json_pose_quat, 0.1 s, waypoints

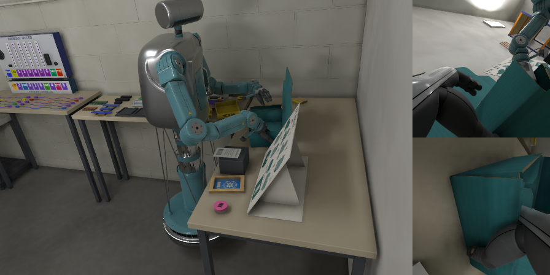R 488 -161 23, 70 -11 -71, -6 98 -21, 4, tips 21 37 123, 21 57 125, 5 55 124. L 455 79 114, 38 -71 -59, -14 59 -80, 96, tips 15 10 123, 22 -103 125, 5 -103 125. Base. Camera 462 -1526 811, -19 86 -47, 98 16 -12
{"right": {"position": [0.488, -0.161, 0.023], "rotation": [0.373, -0.067, 0.921, -0.087], "gripper": 0.004, "thumb": [0.021, 0.037, 0.123], "index": [0.021, 0.057, 0.125], "middle": [0.005, 0.055, 0.124]}, "left": {"position": [0.455, 0.079, 0.114], "rotation": [0.146, -0.150, 0.878, -0.430], "gripper": 0.096, "thumb": [0.015, 0.010, 0.123], "index": [0.022, -0.103, 0.125], "middle": [0.005, -0.103, 0.125]}, "base": [0.000, 0.000, 0.000]}

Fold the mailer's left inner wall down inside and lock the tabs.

{"right": {"position": [0.490, -0.164, 0.008], "rotation": [0.402, -0.063, 0.909, -0.095], "gripper": 0.000, "thumb": [0.019, 0.058, 0.115], "index": [0.020, 0.045, 0.120], "middle": [0.004, 0.051, 0.121]}, "left": {"position": [0.447, 0.084, 0.110], "rotation": [0.230, -0.102, 0.846, -0.470], "gripper": 0.077, "thumb": [0.015, 0.006, 0.124], "index": [0.021, -0.082, 0.125], "middle": [0.005, -0.085, 0.125]}}
